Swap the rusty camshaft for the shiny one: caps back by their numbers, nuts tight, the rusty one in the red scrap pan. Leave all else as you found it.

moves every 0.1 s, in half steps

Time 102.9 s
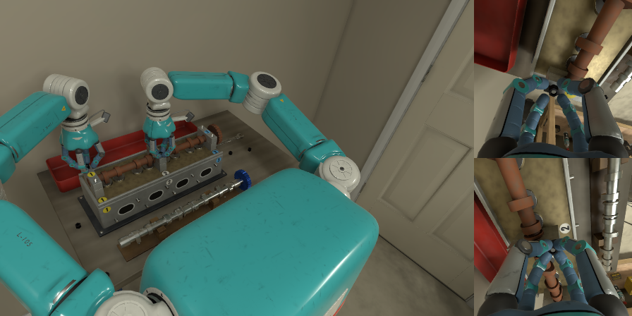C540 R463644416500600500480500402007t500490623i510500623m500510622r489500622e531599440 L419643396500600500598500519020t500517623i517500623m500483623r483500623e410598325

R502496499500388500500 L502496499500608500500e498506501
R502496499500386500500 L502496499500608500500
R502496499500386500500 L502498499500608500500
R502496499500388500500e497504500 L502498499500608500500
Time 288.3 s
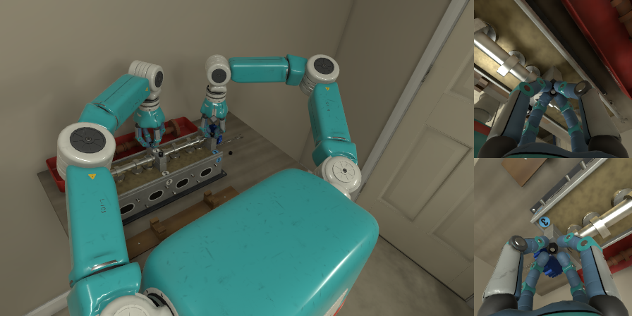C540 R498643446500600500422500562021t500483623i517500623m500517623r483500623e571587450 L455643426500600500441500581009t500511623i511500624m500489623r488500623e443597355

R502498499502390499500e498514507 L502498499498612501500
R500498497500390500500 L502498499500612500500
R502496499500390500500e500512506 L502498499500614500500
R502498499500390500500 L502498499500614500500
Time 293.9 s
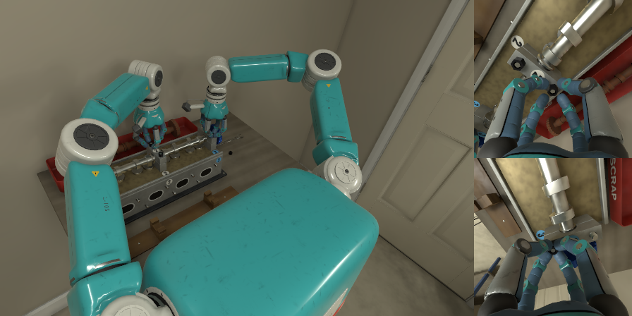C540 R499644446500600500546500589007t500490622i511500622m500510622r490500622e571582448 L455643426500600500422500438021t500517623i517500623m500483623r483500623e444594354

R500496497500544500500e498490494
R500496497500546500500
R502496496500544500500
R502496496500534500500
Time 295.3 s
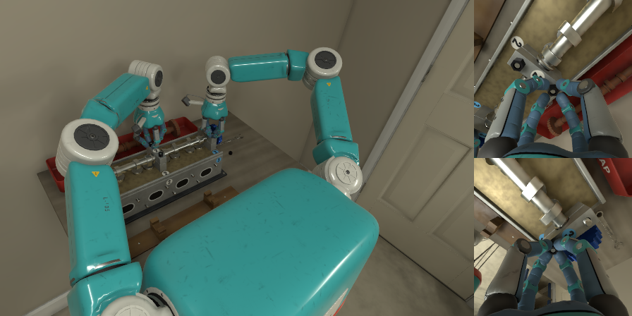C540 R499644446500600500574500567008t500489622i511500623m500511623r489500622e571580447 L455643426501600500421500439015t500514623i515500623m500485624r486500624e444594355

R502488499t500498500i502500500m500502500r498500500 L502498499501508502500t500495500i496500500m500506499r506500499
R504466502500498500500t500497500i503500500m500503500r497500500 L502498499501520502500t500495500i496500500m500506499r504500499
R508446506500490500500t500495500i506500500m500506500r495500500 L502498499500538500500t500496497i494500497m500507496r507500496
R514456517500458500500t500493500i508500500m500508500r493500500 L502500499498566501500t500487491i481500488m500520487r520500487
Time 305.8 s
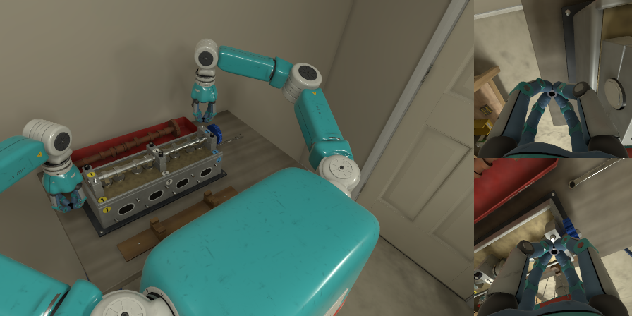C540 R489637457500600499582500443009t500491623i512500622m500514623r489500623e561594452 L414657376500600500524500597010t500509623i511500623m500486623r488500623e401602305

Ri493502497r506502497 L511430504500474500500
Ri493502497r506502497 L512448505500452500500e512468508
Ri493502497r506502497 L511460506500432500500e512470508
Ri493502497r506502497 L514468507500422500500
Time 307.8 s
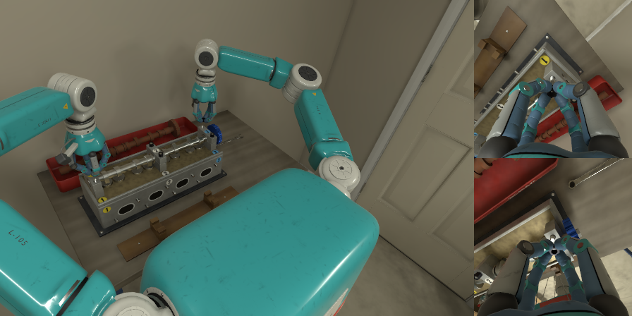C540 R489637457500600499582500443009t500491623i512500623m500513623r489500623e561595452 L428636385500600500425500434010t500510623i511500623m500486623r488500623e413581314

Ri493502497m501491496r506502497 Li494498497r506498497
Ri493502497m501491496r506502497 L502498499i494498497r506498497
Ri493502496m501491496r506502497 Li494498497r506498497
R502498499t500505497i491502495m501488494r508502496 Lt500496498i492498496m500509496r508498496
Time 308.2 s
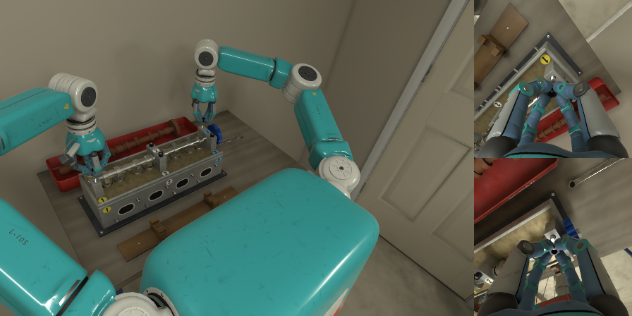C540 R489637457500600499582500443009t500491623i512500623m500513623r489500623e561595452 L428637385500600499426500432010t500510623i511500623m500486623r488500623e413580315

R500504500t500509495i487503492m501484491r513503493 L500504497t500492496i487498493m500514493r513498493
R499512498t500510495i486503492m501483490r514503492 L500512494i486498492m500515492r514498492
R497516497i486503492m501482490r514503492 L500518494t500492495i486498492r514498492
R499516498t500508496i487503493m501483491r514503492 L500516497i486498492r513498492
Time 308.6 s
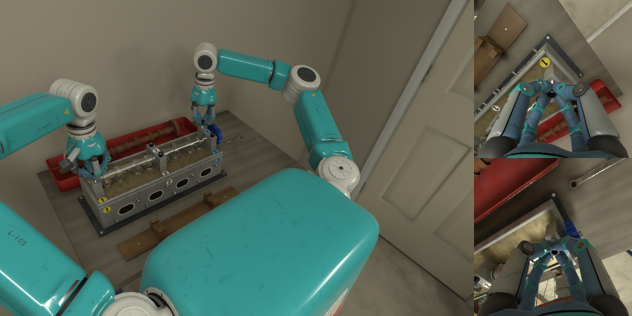C540 R489640457500600499582500443008t500492623i511500622m500514623r490500623e561596452 L428640385500600499426500433008t500508622i510500623m500487623r488500622e412582314

R502514499503502500500i487503493m501483491r514503492 L502512499i486498492r513498493
R502510499i487503493m501483491r514503492 L503510500501502502500t500493496i486498492r513498493
R502504499500504500500i487503493r513503492 L502506499501506502500i486498492r513498493
R503502497500510500500i487503493r513503492 L502504499500510500500i486498492r513498493
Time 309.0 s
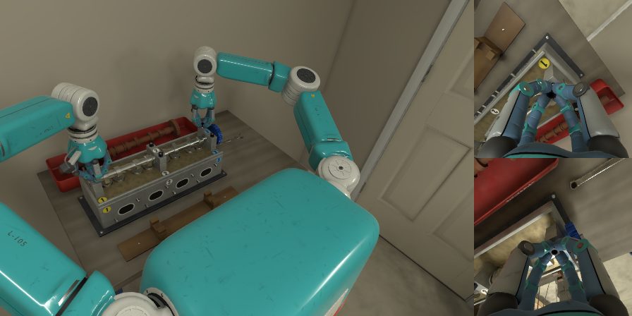C540 R489642457500600500581500441008t500492623i511500622m500513623r490500622e561597453 L428642385499600500424500435008t500508622i510500622m500486623r489500622e411582314

R503500497500524500500i487503493r513503492 L502504499499524498500t500494497i487498493r513498493
R503498497500544500500i487503493m501482490r513503492 L502502499500544500500i487497493r513497493
R503498497500574500500i487503493m501483491r513503493 L500502497500574500500i487497493r513497493
R503498497498600501500i487503493m501483491r513503493e502488496 L500504497500600500500i487497493r513497493e491516502
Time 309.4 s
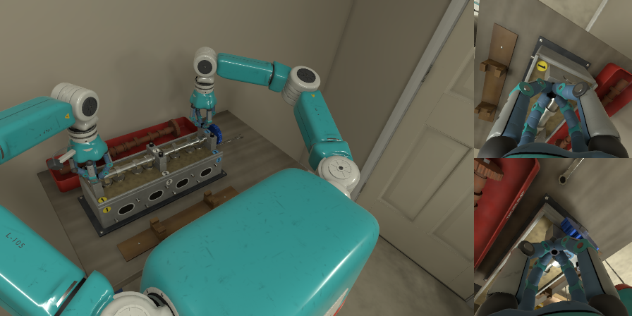C540 R489643458500600501550501413008t500492623i511500622m500513623r490500622e561597453 L428642385500600500404500471008t500508621i510500622m500486623r489500622e410584314

R502496496498612501500i487503493m501483491r513503493 L500504497498612501500i487497493m500516491r513497493
R502496496500614500500i487503493m501483491r513503493 L500502497498614501500i487497493r513497493
R500498494500614500500i487503493m501483491r513503493e500484494 L502504499499614498500i487497493r513497493
R500498494500614500500i487503493m501483491r513503493 L500504497499614498500t500495498i487497493r513497493
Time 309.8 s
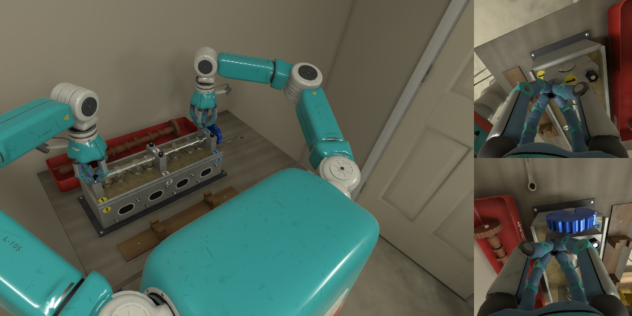C540 R489643458500600501469501405008t500492623i511500622m500513623r489500622e562594452 L428642385500600500414500551008t500507621i510500622m500486623r489500622e409588315

R498496494498614501500i487503493r513503493 L500502497500614500500i487497493r512497493
R498498494498612501500i487503493r513503492 L500504497498614501500i487497493r512497493
R496498495500612500500i487503493m501483490r513503493e499484493 L500504497498616501500i487497493r512497493
R496496495500614500500i487503493m501483490r513503493 L500504497500616500500i487497493r512497494
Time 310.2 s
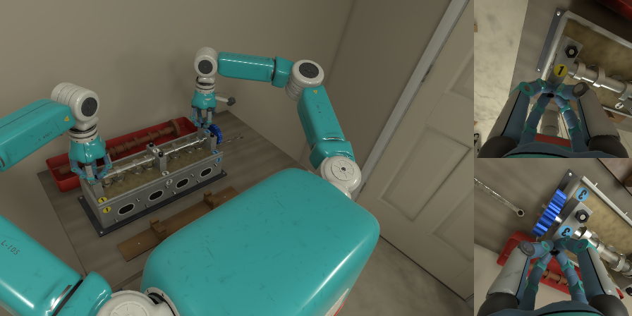C540 R490643457501600500409501459008t500492623i511500622m500513623r490500622e562591451 L428642385500600500481500598008t500508622i510500622m500486623r489500622e407592315

R495496497500614500500i487503493m501483490r513503493 L500504497500614500500i487496493r512496494e496512501
R495498497500614503500i487503493m501483491r513503493 L502504499498614501500i487496493m500517490r512496493
R496498498501614502500i487503493m501483491r513503493e499484493 L502504499497614500500t500496498i487496493r512496493
R494498500501614502500i486503493m501484491r513503493 L502504499497614500500i487496493r512496493
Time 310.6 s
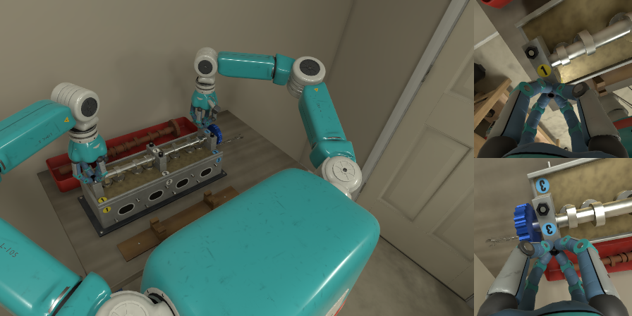C540 R490643457501600500408501540008t500491623i512500622m500513623r489500623e562588450 L428642385500600500559500581008t500508622i510500622m500486623r489500622e406595316

R494498500501614502500i487503493m501483491r513503493 L500504497499614498500i487496493r512496493
R496498501500614503500i487503493m501483491r513503493e498482491 L502504499500616500500i487496493r512496493
R496498501498614501500i487503493m501484491r513503493 L500506500498616501500i487496493r512496493
R497498503500614500500i487503493m501484491r513503493 L500506500497614500500i487496493r512496493
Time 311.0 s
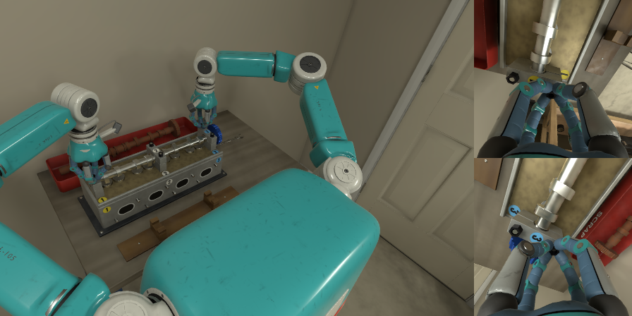C540 R489643457500600499468501595008t500491623i511500622m500513623r489500623e561585448 L429642385500600500600500510008t500508622i510500622m500486623r489500622e406598317

R497498503500614500500i487503493m501483491r513503493 L500504500497614500500i487496493r512496493
R497498503501614502500i487503493m501484491r513503493e497482490 L500504497498614501500i487496493r512496494
R500498503501614502500i487503493m501483491r513503493 L500504497498614501500i487496493r512496494
R500498503502614499500i487503493m501483491r514503493 L500504497497614500500i487496493m500518490r512496494
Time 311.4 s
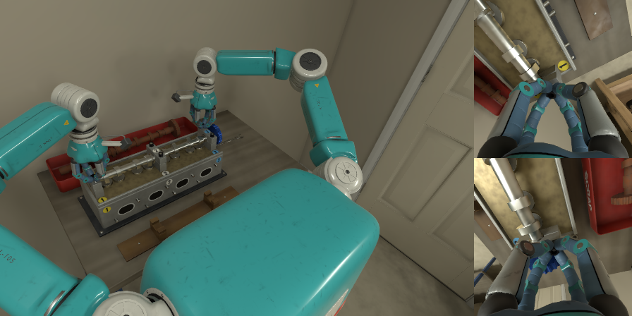C540 R489643457500600500549501587008t500491623i511500622m500513623r489500623e561582446 L428642385499600501574501433008t500508622i510500622m500486623r489500622e405601317

R500498503500614500500t500509495i487503493r513503493e494480487 L500504500497614500500t500497498i487495493r512495493e498510501
R501498502500606500500i487503493m501483490r514503492 L502504499499608498500i487495493r512495494
R501498502500568500500i488503493m501483490r514503492 L502504499500568500500i488495493r512495494
R501498502502526499500i487503493m501483490r513503492 L502504499498526501500t500497499i488495493r512495494
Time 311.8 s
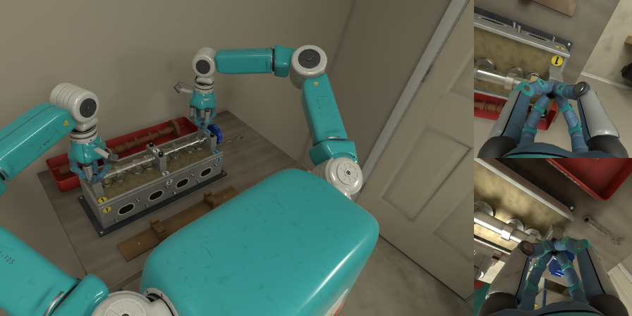C540 R489643457500600499590500544008t500492623i511500622m500513623r489500623e560579444 L428642385500600501523501403009t500508622i510500622m500486623r489500622e405603318

Ri487503493m501483490r513503492 Li488495494r512495494
Ri488503493m501483490r513503492 Li488495494r512495494
Ri488503493m501483490r513503493 L502498499500500500500i488495494r512495494
Ri488503493m501483490r513503493 Li488495493r512495493
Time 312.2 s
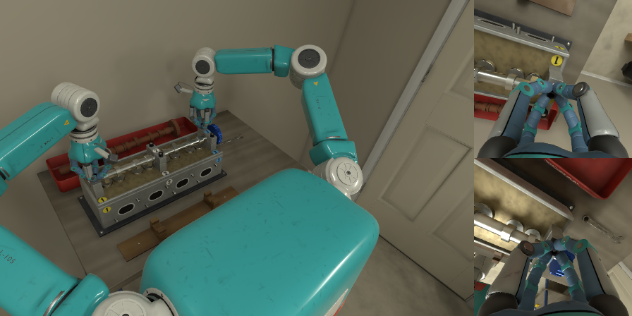C540 R489643457500600500590500543008t500492623i511500622m500513623r489500622e560578444 L429641385500600500521501402009t500508622i510500622m500486623r489500622e405603318

Ri488503494m501483490r513503493 Li488495493r512495493
Ri488503494r513503493 Li488495493m500518489r512495493
Ri488504494r513504493 L502498499i488495493r512495493
Ri488504493r513504493 Li488495493r512495493
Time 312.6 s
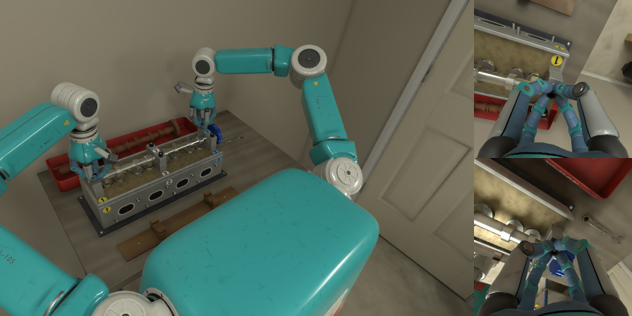C540 R489643457500600500590500543008t500492623i511500622m500513623r489500623e560578444 L429641385500600500522501402009t500508622i510500622m500486622r489500622e405603318

Ri488504493r513504493 Li488495493r512495493
Ri488504493r513504493 Li488495493r512495493
Ri489503494r513503493 Li489497494m500517490r512497494
Rt500504498i494502497m500492496r506502497 L502500499t500498499i494498497m500509496r506498497
R503496500500498500500t500499500i501500500m500500501r499500500 L500504497500498500500t500501500i500500501m500500501r499500500
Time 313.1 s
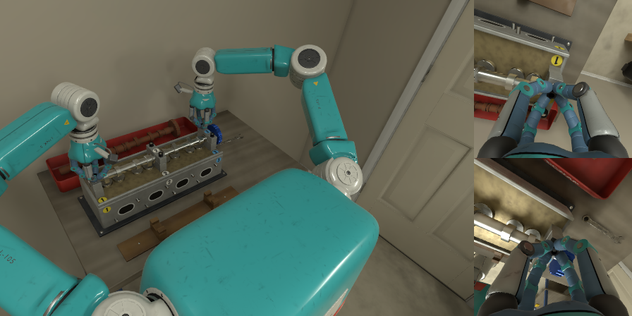C540 R489643457500600500590500543009t500492623i511500622m500514623r489500623e560578444 L429642385500600500522501402009t500508622i510500622m500486623r488500622e405603318

R503496500500496500500t500498500i502500500m500501500r498500500 L500504497500494500500t500502500i502500500m500499500r498500500
R503498500500494500500t500497500i503500500m500503500r497500500 L500504497499494498500t500503500i503500500m500498499r497500500
R503498500500482500500t500497499i503500499m500504499r497500499 L500500497500482500500t500504500i504500499m500498498r496500500
R502496499500464500500t500493500i505500500m500505500r495500500 L500498500500464500500m500498499
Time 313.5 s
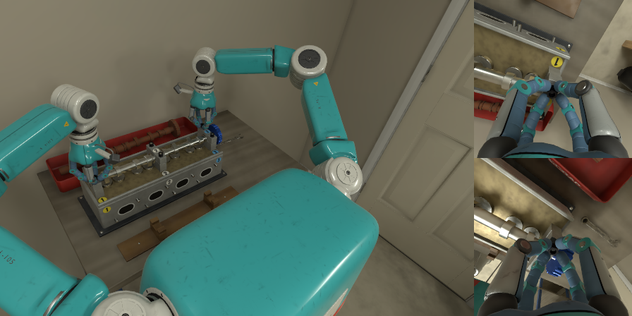C540 R489643457500600500585500552016t500488623i514500622m500517623r485500623e560579444 L428643385500600500532500405016t500512622i514500622m500483622r485500622e405603318

R502496499500438500500i503500501m500502500 L500496500500438500500t500502500i503500500m500499500r499500500
R502496499500410500500t500496500r498500500 L502496499500410500500i501500500m500502500r501500500
R502498499500392500500m500499500e505514509 L502496499501394502500
R502498499498388501500 L503496500501390502500t500503500m500502500r501500500
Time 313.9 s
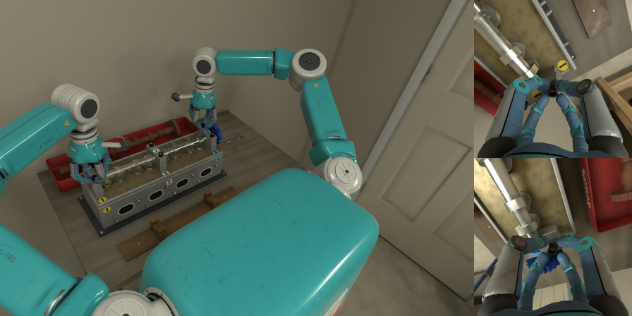C540 R489643457500600500533500594022t500483623i517500623m500518623r483500623e561582446 L428643385500600500584500446016t500514622i515500622m500484622r485500622e405602317

R500496497500388500500 L502496499502390499500i501500501m500500501r499500501
R502498499500388500500e502516509 L502498499502388499500e503484495
R502498499500388500500r500500501 L502498499500388500500t500502501i501500501r498500501
R502496499500388500500 L502496499500388500500i501500500m500499500
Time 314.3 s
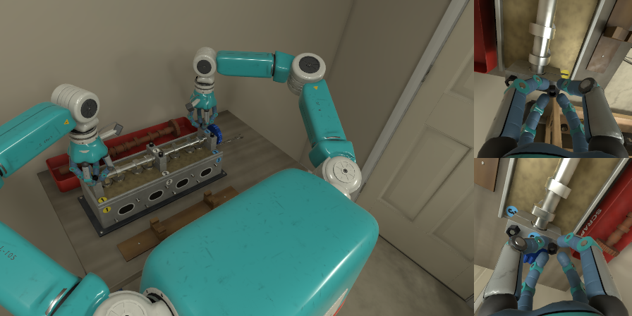C540 R489643457500600500453500588021t500483623i517500623m500517623r482500623e561585448 L428643385500600500597500525020t500517623i516500623m500483623r484500623e406598317

R502498499500386500500e501514507 L502496499501388502500
R500498500500386500500 L500496497501388502500
R500496497500388500500 L500496497502388499500
R502496499500388500500e500514506 L502498499502388499500
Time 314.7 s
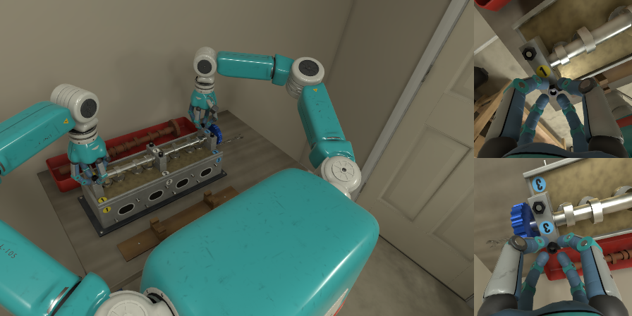C540 R489643457500600500403500524021t500483623i517500623m500517623r483500624e561589450 L428642385500600500546500589021t500517623i517500623m500483623r483500623e406596316

R502498499500388500500 L503498500500388500500
R502498499500388500500 L502498499500388500500e506482498
R502498499500388500500 L502496499500388500500
R500496497500386500500e500508503 L502496499500388500500
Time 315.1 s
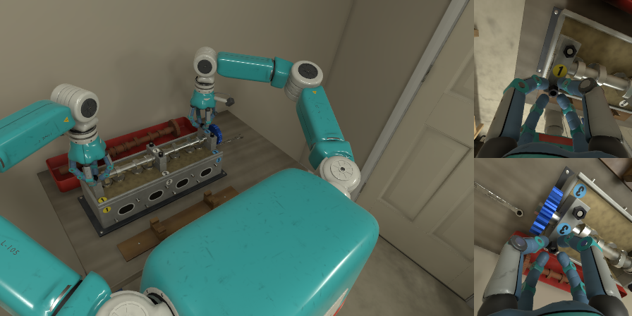C540 R489643457500600499417500444021t500483623i517500623m500517623r483500624e561592451 L428642385500600500466501594021t500517623i517500623m500483623r483500623e407592315

R502498499502388499500 L502498499500390500500
R502496499500388500500 L502496499501390502500
R502498499500388500500e500512506 L502496499501388502500e509478495
R502498499500386500500 L502496499500388500500
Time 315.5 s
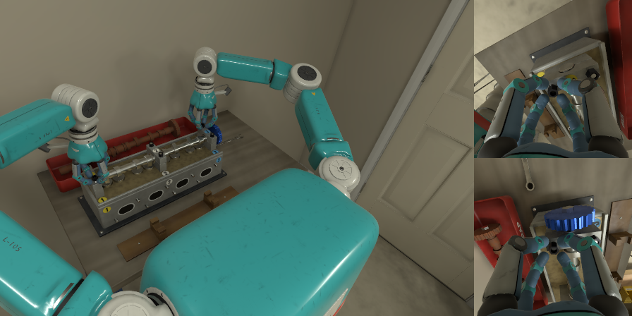C540 R489643457500600500486500401021t500483623i517500623m500517623r483500624e561594452 L428642385500600500408500539021t500517623i517500623m500483623r483500623e409589315

R502496499500386500500 L500498497502388499500
R502498499500388500500e500510503 L502498499502388499500
R502496499500388500500 L502496499500388500500
R502496499500388500500 L502496499500388500500
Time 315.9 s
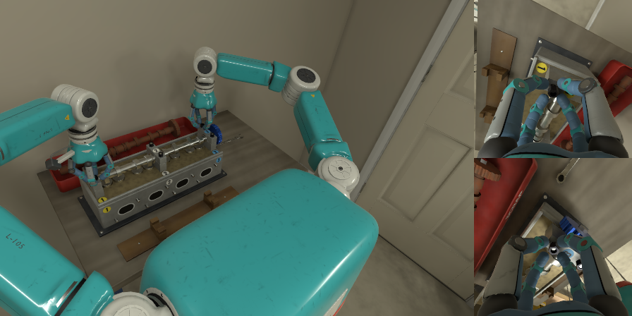C540 R489643457500600500564500423021t500483623i517500623m500517623r483500624e561597453 L428642385500600500409500458021t500517623i517500623m500483623r483500623e410585314

R502498499500416500500 L502496499500416500500
R502498499500460500500 L502498499500462500500
hold
L502498499500500500500
Ri499500500m500499500r502500500 Lt500499500
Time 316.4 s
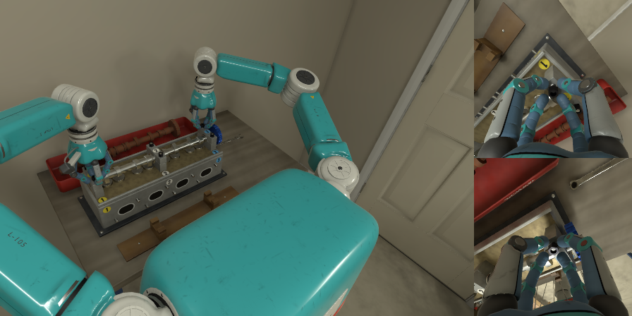C540 R489643457500600500583500444021t500483623i517500623m500517623r483500624e561598453 L428642385500600500424500435021t500517623i517500623m500483623r483500623e411583314

R502496499501502502500t500504500i495500500m500495500r506500500 Lt500494500i496500500m500504500r504500500
R502496499501504502500 L502496499500504500500
R503496497500506500500t500504501i495500500m500495500r506500500e502492499 L502496499t500494499i496500500m500505500r505500500
R503498497500506500500t500504501i494500500m500494500r506500500 L502498499500506500500t500494500i495500500m500505500r505500500
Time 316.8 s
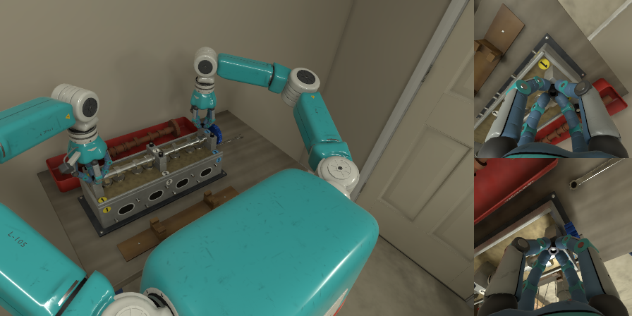C540 R489643457500600500581500442014t500486623i513500624m500514623r487500624e561598453 L428642385500600500423500436013t500513624i514500623m500486623r487500623e411583315

R502498499500518500500t500505500i499500500m500494500r501500499 L502498499500518500500t500500499i495500500m500505500r505500500
R502498499500536500500t500506499m500499499 L502498499500536500500i495500500m500501500r501500500
R502498499500562500500t500504498i493500497m500494497r508500496 L502498499500562500500t500495497i497500498m500505497r505500497
R502498499500590500500t500507495i487500493m500488493r514500493 L502498499500590500500t500490496i492500495m500510494r510500494
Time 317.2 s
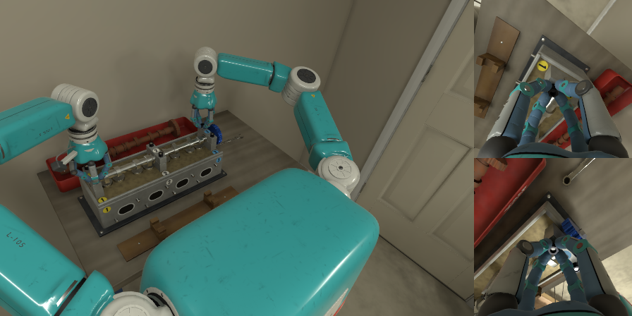C540 R489643457500600500563500422010t500489624i513500624m500512624r487500624e561597453 L428642385500600500409500459012t500513623i511500624m500487624r488500624e410585315

R502498499500606500500t500510493i482500490m500483490r519500490e502486496 L502498499501608502500t500487495i488500493m500513493r514500493e493516501
R502498499500612500500t500511494m500483490 L502498499501612502500i488500493m500513493r513500493
R502496499501614502500r517500491 L502496499500612500500t500488494i488500493m500514493r513500493
R502496499501612502500e502488496 L502498499498612501500i487500493m500515492r514500492
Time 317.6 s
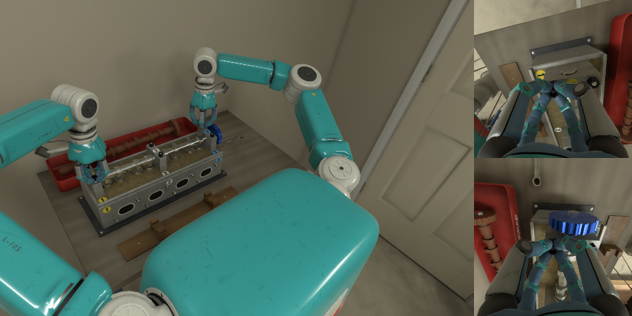C540 R489643457500600500487500401008t500490623i511500623m500511623r489500623e562595452 L428643385500600500408500538010t500511624i511500623m500488623r489500623e409589315

R502496499500612500500 L502498499500612500500r515500492
R502496499500614500500 L502498499500614500500
R500498497500612500500e500484494 L502498499498614501500e497510503
R500496497500612500500 L503498497498612501500
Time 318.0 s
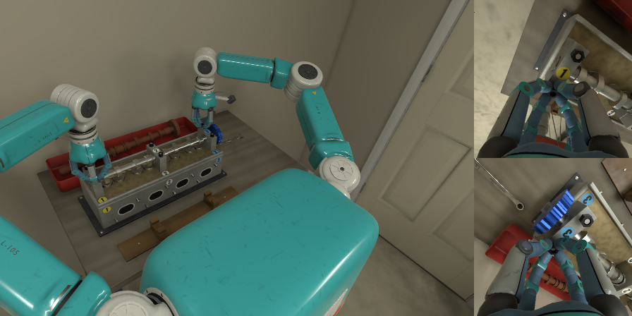C540 R489643457500600500418500443008t500489623i511500623m500511623r489500624e562592451 L428643385500600500467500594010t500511624i510500623m500488623r489500623e407592316

R500496497500614500500 L502498499500612500500
R500498497500614500500e499484493 L502498499500614500500
R500496497501612502500 L502498499500612500500
R500496497501612502500 L502498499500612500500
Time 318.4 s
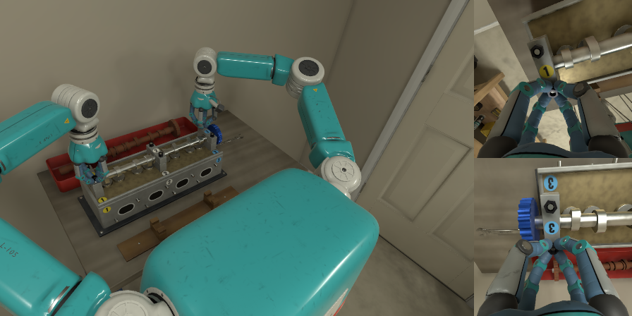C540 R489643457501600500403501523008t500489623i511500623m500511623r489500624e561589450 L428643385500600500547500588010t500511624i511500623m500488623r489500623e406596316

R502498499500612500500 L502498499498612501500
R502498499500612500500e499486493 L500498497498614501500
R500496497500612500500 L500498497500614500500
R500496497501614502500 L500498497500612500500
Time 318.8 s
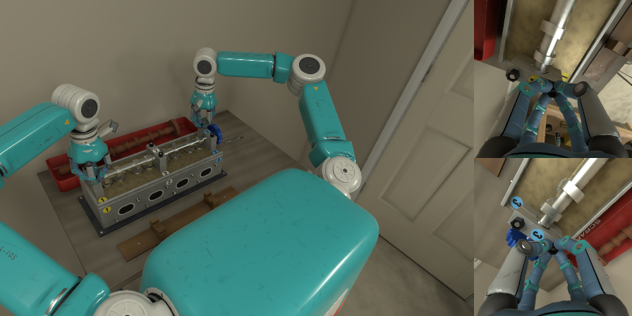C540 R489643457500600500452500587008t500489623i511500623m500511623r489500624e561586449 L428643385500600500597500524010t500511624i511500623m500488623r489500623e405599317

R500496497501614502500e501482492 L500498497500612500500e498508501
R502498499500612500500 L502498499498612501500
R502498499500612500500 L502498499500612500500
R502498499500612500500e498482489 L502498499500614500500
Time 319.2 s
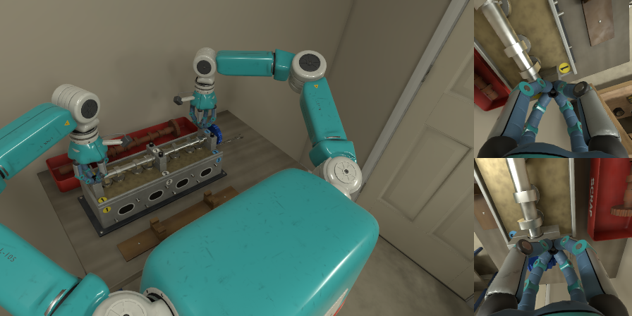C540 R489643457500600500533500595008t500489623i511500623m500511623r489500624e561583447 L428643385500600500583500444010t500511624i511500623m500488623r489500623e405601317

R500496497501612502500 L502498499500614500500
R500496497500612500500 L502498499498612501500
R502498499500584500500 L502498499498584501500
R502498499500540500500 L502498499500540500500
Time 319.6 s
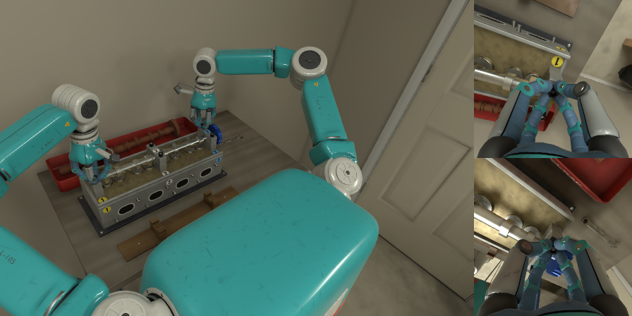C540 R489643457500600500589500546008t500489623i511500623m500511623r489500624e560580445 L428643385500600500522500402010t500511624i510500623m500488623r489500623e405604318

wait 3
Rt500511494i484501491r516501491
Li487501493m499515492r515501492
Li487501493m499515492r515501492
Lt500488493i487501492r515501491
Li487501492m499515491r515501491
Li487501493m499515492r515501492
Rt500510494i485501492m500484491r515501492 Lt500489494i488501493m499514492r514501492
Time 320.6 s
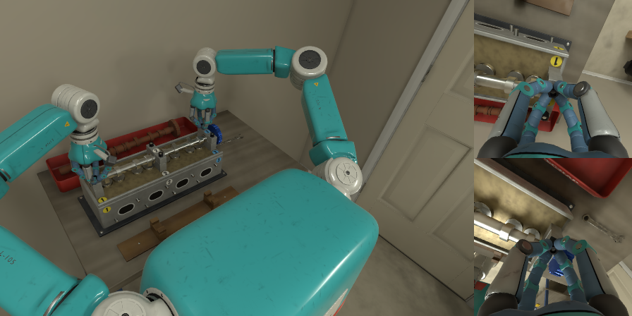C540 R489643457500600500590500543008t500489623i511500623m500511623r489500624e560580445 L428643385500600500518500402010t500511623i510500623m500488623r489500623e405604318

Rt500505497i492501496m500492496r508501496 L502496499500498500500t500494498i494501497m500507497r507501497
R502498499501496502500t500499500i501500500m500501500r499500500 L502496499500496500500t500501500i501500500m500499500r500500501
Rt500498500i502500500m500502500r498500500e500494497 L502496499500496500500t500502500i502500500m500498500r498500500
R502498499500494500500t500497500i503500500m500503500r497500500 L502496499500496500500t500503500i503500500m500497500r497500500
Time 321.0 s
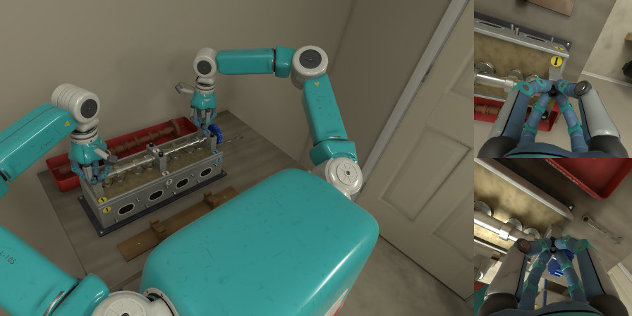C540 R489643457500600500589500545012t500487623i513500624m500513624r487500624e561579445 L428642385500600500520500402014t500513624i512500623m500486623r487500624e405604318

R502498499500482500500t500497500i503500500m500503500r497500500 L502496499500482500500t500503500i503500500m500497500r497500499
R502498499500464500500t500496500i504500500m500505500r495500500 L500498500501464502500t500504499i504500500m500496500r496500499
R502498499500438500500m500503500 L502498499501438502500m500498500
R502496499500410500500r497500500 L500496497500410500500e502486496
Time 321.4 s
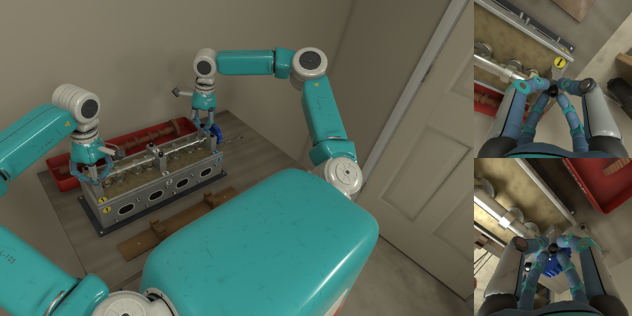C540 R489643457500600500568500573020t500483623i517500624m500517623r483500624e561580446 L429643385500600500553500415021t500517623i516500623m500483623r484500623e405604318

R502496499500394500500 L500496497502394499500i502500500
R500496500500388500500r500500499e501514507 L502496499502388499500
R502498499500388500500i500500499 L502498499500386500500
R500498497500388500500 L502498499500386500500
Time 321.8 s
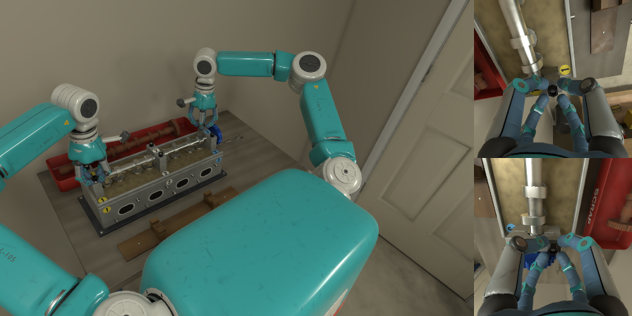C540 R489643457500600500493500600021t500483623i517500623m500517623r483500623e561584447 L428643385500600500598500482021t500517623i517500623m500483623r483500623e405601317

R502498499500388500500e501514507 L502496499500388500500
R502496499500386500500 L502496499500388500500e503482495
R502496499500386500500 L500498497501388502500
R502498499500388500500 L502496499501388502500
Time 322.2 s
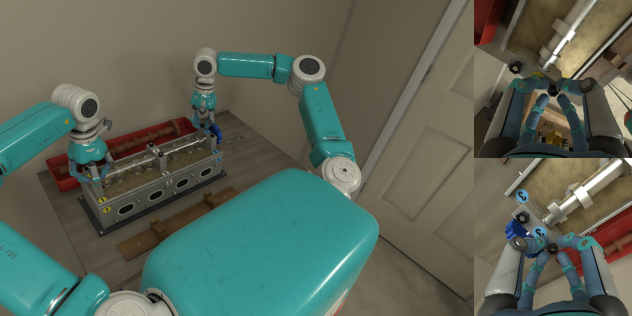C540 R489643457500600500421500561021t500483623i517500623m500517623r483500623e562587449 L428642385500600500580500560021t500517623i517500623m500483623r483500623e406597317

R502498499500388500500 L502498499502388499500
R502498499500388500500e501510504 L502498499502388499500
R502496499500388500500 L502496499500388500500
R502496499500388500500 L502496499500386500500e507476496
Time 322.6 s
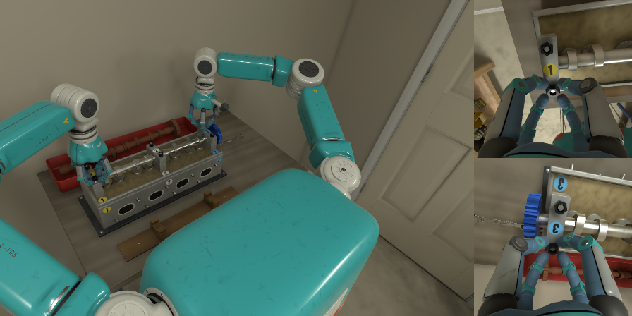C540 R489643457500600500402500483021t500483623i517500623m500517623r483500623e562590451 L428643385500600500509500600021t500517623i517500623m500483623r483500623e407595316

R502498499500386500500 L502498499500386500500
R500498497500388500500 L502496499501388502500
R500498497500388500500e497508503 L502496499501388502500
R502496499500388500500 L502496499500388500500
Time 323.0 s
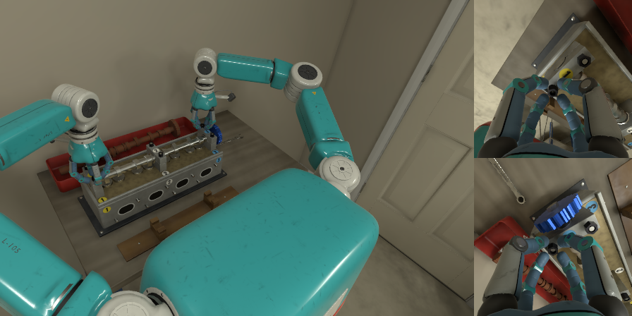C540 R489643457500600500447500415021t500483623i517500623m500517623r483500623e562593452 L428642385500600500432500573021t500517623i517500623m500483623r483500623e408590315

R502496499501386502500 L502496499502388499500
R502498499500386500500 L502498499502386499500
R502498499500388500500e500508503 L500498497500386500500
R502498499500388500500 L502496499500388500500
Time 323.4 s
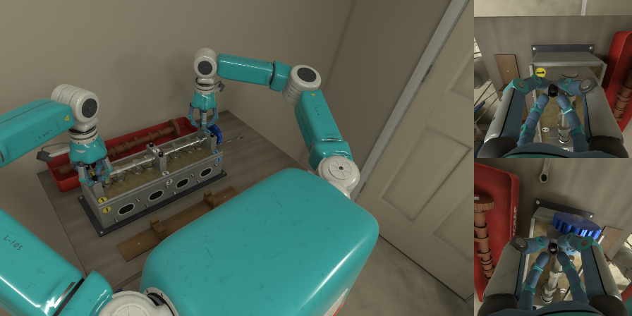C540 R489643457500600500527500404021t500483623i517500623m500517623r483500623e561596453 L428643385500600500400500498021t500517623i517500623m500483623r483500623e409587315

R502496499501388502500 L502496499500388500500
R502496499500388500500 L502498499500388500500e511478498
R502498499500416500500 L502498499500416500500
R502496499500460500500 L502496499500462500500
